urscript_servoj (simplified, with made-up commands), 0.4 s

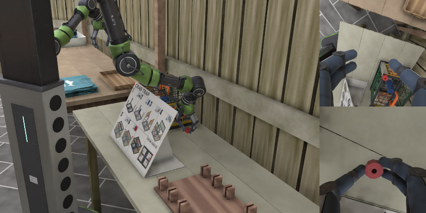R joints 46 7 66 27 -96 43, 377 -460 841, 6 -10 -99, -5 -99 9, 21, tips 0 -19 145, 12 18 146, -12 20 146. L joints -3 10 115 12 -87 164, 553 170 1154, 0 0 -100, 92 -38 0, 53, tips 0 36 146, 12 -34 147, -12 -35 147. Torso joints 832. Base. Camera -1006 -1081 1582, 81 45 -38, 49 -87 0
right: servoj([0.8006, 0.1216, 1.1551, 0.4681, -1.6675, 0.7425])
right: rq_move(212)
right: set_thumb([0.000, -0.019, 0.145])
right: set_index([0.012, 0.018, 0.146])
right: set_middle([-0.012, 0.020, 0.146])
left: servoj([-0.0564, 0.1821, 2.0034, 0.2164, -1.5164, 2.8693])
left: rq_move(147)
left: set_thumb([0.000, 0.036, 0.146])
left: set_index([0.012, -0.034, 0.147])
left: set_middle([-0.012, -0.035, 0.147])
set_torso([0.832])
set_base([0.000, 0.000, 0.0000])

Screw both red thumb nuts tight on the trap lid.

right: servoj([0.7503, 0.0512, 1.4244, 0.2227, -1.8935, 0.1520])
right: rq_move(243)
right: set_thumb([0.000, -0.007, 0.141])
right: set_index([0.012, 0.010, 0.143])
right: set_middle([-0.012, 0.011, 0.143])
left: servoj([-0.3094, 0.1762, 1.7974, 0.1508, -1.3029, 2.9322])
left: rq_move(171)
left: set_thumb([0.000, 0.029, 0.144])
left: set_index([0.012, -0.029, 0.146])
left: set_middle([-0.012, -0.029, 0.146])
set_base([0.000, 0.000, 0.0002])
